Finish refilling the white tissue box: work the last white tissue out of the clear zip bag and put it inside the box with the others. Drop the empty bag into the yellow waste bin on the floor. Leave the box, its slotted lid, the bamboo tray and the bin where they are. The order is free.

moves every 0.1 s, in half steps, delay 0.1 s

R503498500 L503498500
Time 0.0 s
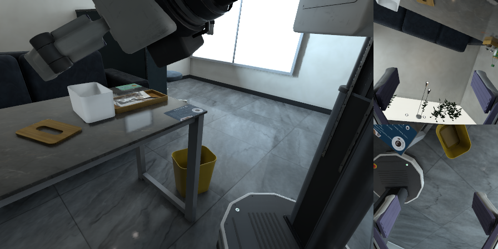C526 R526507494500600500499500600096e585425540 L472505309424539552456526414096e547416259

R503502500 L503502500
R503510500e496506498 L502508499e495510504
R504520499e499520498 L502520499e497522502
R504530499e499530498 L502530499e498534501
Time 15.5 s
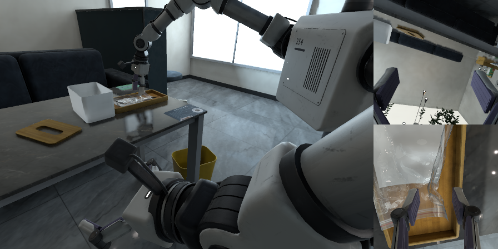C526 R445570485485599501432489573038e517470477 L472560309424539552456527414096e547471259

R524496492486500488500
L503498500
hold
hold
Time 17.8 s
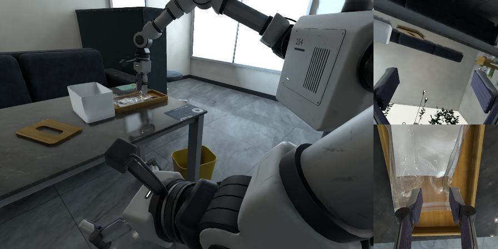C526 R449569484492599493432500573038e518470479 L472560309424539552456527414096e547471259

R517532480512500486500
R509526488
R506522498
R504520502500500500500
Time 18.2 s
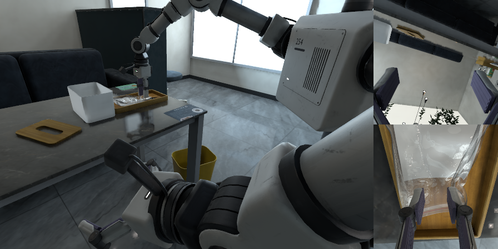C526 R451575481500600500432500573032e514474473 L472560309424539552456527414096e547471259

R503518500
R502518499
hold
hold
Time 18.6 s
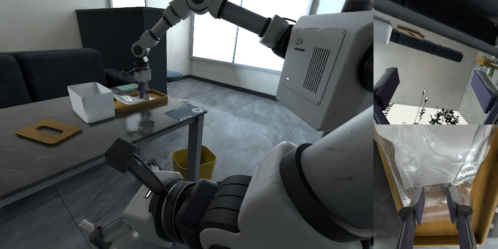C526 R451579481500600500432500573032e514476473 L472560309424539552456527414096e547471259

hold
hold
R501500502
R501502502
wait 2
R503502500500500500495
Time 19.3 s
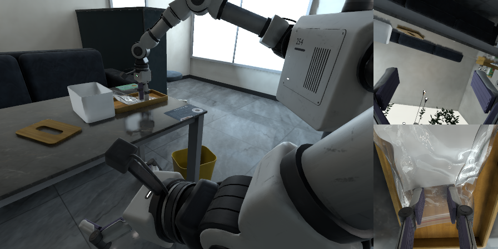C526 R451579481500600500432500573032e513476473 L472560309424539552456527414096e547471259

hold
hold
hold
R501502502500500500496
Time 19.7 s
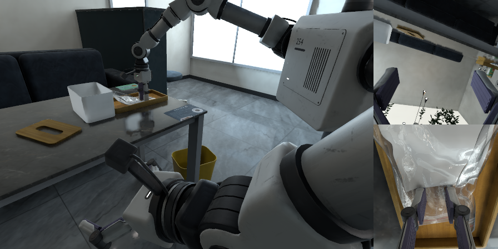C526 R452579481500600500432500573028e513476473 L472560309424539552456527414096e547471259

hold
hold
R502502503500500500495
hold
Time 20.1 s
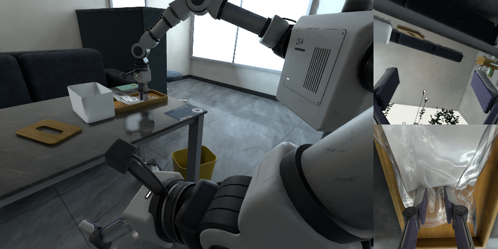C526 R451579481500600500432500573019e513476473 L472560309424539552456527414096e547471259

hold
R503502500500500500496
hold
hold
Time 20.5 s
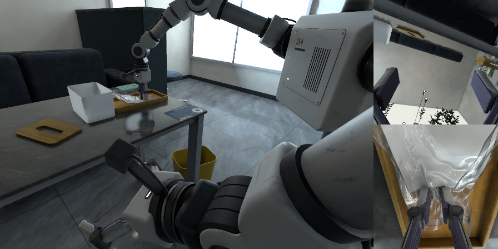C526 R451579481500600500432500573015e513476473 L472560309424539552456527414096e547471259

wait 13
R501500502500500500496
hold
hold
R503502500
